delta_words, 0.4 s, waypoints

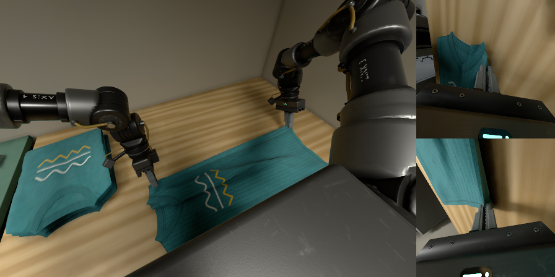R 378 482 477, 20 88 -43, -39 47 79, 3. L -186 483 198, 21 88 -42, -39 47 79, 3. Base. Head -25 51. Camera 1332, 0 77 63, 100 0 0

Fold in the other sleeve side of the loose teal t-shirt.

R left 8 down 19 away 17 tipnear 1 tipright 1 close 3 L left 9 down 18 away 17 tipnear 1 close 3 B500500500
